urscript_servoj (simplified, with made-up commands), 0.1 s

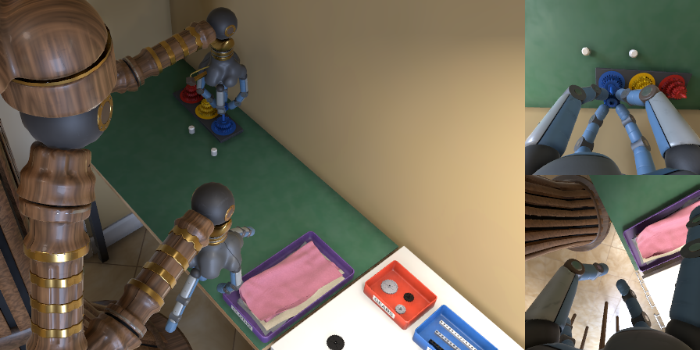R joints -53 -37 27 135 19 -99 91, 299 -213 974, -1 5 -100, 54 -84 -5, 28, tips 0 -24 179, 146 0 157, 0 24 179, -146 0 158. L joints 49 8 -35 91 4 -97 -41, 565 391 887, 0 0 -100, -88 47 0, 26, tips 0 22 179, 24 0 178, 0 -24 179, -22 0 179. Torso joints 623. Base. Camera 21 -1018 2297, 29 59 -75, 91 -41 3
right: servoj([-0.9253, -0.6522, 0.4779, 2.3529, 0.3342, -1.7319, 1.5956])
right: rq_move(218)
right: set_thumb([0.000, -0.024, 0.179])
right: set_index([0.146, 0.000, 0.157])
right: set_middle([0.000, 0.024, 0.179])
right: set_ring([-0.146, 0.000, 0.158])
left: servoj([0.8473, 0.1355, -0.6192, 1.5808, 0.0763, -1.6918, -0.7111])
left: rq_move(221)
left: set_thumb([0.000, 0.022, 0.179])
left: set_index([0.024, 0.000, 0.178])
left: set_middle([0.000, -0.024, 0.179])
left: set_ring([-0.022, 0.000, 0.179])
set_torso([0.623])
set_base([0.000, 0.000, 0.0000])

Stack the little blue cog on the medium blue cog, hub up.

right: set_index([0.146, 0.000, 0.158])
right: set_ring([-0.146, 0.000, 0.157])
left: servoj([0.8465, 0.1347, -0.6184, 1.5746, 0.0790, -1.6834, -0.7121])
left: rq_move(240)
left: set_thumb([0.000, 0.016, 0.175])
left: set_index([0.016, 0.000, 0.175])
left: set_middle([0.000, -0.014, 0.175])
left: set_ring([-0.013, 0.000, 0.174])
set_base([0.000, 0.000, 0.0001])
